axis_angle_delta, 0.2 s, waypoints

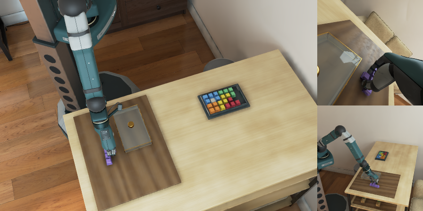R 376 -476 29, -5 4 -100, 56 -83 -6, 14, tips 15 26 124, 16 67 125, 6 43 74. Base. Camera 788 -967 1372, -19 48 -86, 94 34 -2

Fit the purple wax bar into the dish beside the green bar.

position: 0.0 0.0 0.0; rotation: 0.02 -0.92 0.38 0.2; gripper: 1.1; thumb: 0.0 0.4 0.0; index: 0.0 -0.4 0.0; middle: 0.0 0.0 0.0
base: 0.1 0.0 0.0
